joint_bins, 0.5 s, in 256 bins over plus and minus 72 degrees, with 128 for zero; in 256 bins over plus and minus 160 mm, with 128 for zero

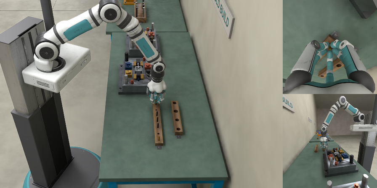R joints -32 54 95 0 31 21, 529 292 908, 0 0 -100, 98 18 0, 15, tips 0 -16 147, 15 -5 147, 9 12 147, -9 12 147, -16 -5 147. Torso joints 846. Base. Camera 1020 -1078 2164, -30 71 -64, 92 40 1

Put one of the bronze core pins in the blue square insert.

128 128 128 128 128 128 0 128 133 128 122 130 128 124 123 129 131 124 128 134 130 128 128 128 128 128
